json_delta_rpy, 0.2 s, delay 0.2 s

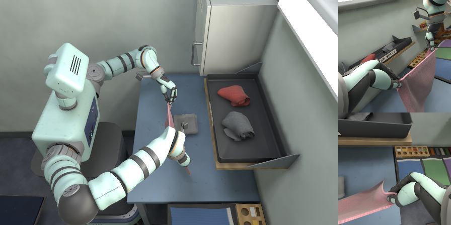R 477 -172 310, -27 58 -77, 61 -52 -60, 0, tips 13 31 104, 18 41 105, 3 38 105. L 447 60 352, 5 -42 -91, -93 31 -19, 0, tips 13 -35 105, 18 -42 105, 2 -39 106. Base. Camera 464 -589 1072, -2 63 -77, 100 0 -2

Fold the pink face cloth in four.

{}
